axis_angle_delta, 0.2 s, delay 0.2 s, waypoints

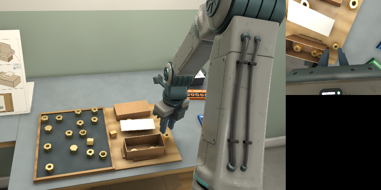R 496 -109 874, 0 1 -100, 39 -92 0, 25. Base. Camera -36 171 1509, 72 -25 -65, -25 -96 9

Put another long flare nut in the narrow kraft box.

position: 0.3 -0.8 -1.7; rotation: -0.13 -0.20 0.97 2.1
base: 0.0 0.0 0.0
